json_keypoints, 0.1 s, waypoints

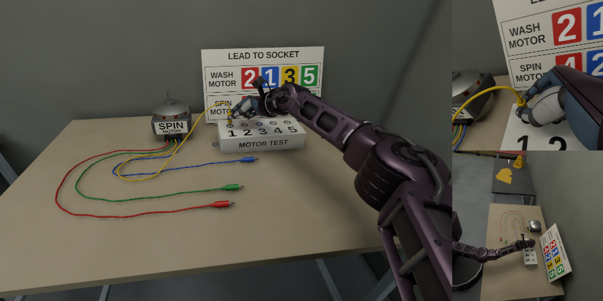R 728 -25 89, 8 80 -60, 99 -11 -1, 1, tips 13 30 104, 14 50 105, 5 38 54, -9 36 48, -19 35 43. Base. Head -1 35. Camera 139 -3 384, 81 -1 -58, -1 -100 0
{"arm": {"points": [718.8, -120.8, 161.6, 717.5, -24.3, 89.5, 738.7, -26.5, 89.3], "thumb": [13.4, 29.8, 103.7], "index": [14.3, 49.6, 105.0], "middle": [5.3, 37.9, 53.6], "ring": [-8.7, 35.8, 47.9], "little": [-18.5, 34.9, 43.4]}, "base": [0.0, 0.0, 0.000], "head": [-0.013, 0.619]}

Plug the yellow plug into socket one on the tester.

{"arm": {"points": [718.3, -121.1, 150.7, 717.6, -24.7, 78.6, 737.5, -26.8, 78.4], "thumb": [17.3, 59.7, 88.1], "index": [19.3, 19.7, 88.1], "middle": [5.3, 37.9, 52.5], "ring": [-8.8, 36.0, 48.0], "little": [-18.5, 34.9, 42.4]}, "base": [-0.4, 0.3, 0.000], "head": [-0.008, 0.622]}
